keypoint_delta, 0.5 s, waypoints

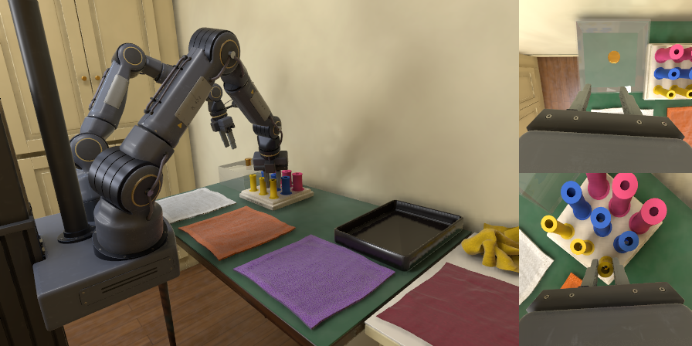R 25 334 1053, 5 94 34, 99 0 -14, 25. L -138 234 1312, 22 97 14, 54 0 -84, 53. Base. Camera 412, -2 27 96, 100 7 0

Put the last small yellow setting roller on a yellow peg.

R499504500505500500496500502 L500500500 B500500500
